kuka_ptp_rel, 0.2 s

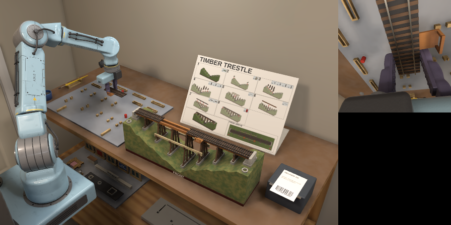R joints -55 44 -60 98 22 74 51, 553 157 110, 1 0 -100, -100 -1 -1, 33. Torso joints 512. Base. Camera -320 -878 851, 64 53 -55, 63 -78 -2

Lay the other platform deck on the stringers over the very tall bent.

PTP_REL {A1 1.56, A2 -4.21, A3 -1.59, A4 2.39, A5 -3.53, A6 0.44, A7 -2.79}
GRIP(23.0)
